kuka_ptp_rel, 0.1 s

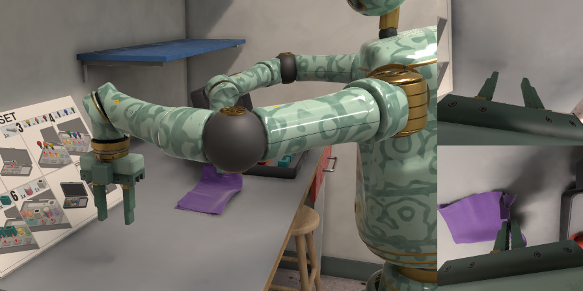R joints 102 26 -97 96 -120 95 -139, 522 -80 55, 0 5 -100, 0 -100 -5, 6. L joints 97 51 -81 79 122 -114 -25, 590 362 96, -1 1 -100, -100 1 1, 47. Torso joints 218. Base. Camera 136 1093 469, 31 -91 -27, -95 -31 -1

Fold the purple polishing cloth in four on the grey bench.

R: PTP_REL {A1 0.99, A2 -1.92, A3 -0.35, A4 -1.02, A5 -0.07, A6 1.21, A7 0.43}
R: GRIP(4.2)
L: PTP_REL {A1 -0.01, A2 -0.02, A3 0.01, A4 -0.06, A5 0.00, A6 0.00, A7 -0.04}
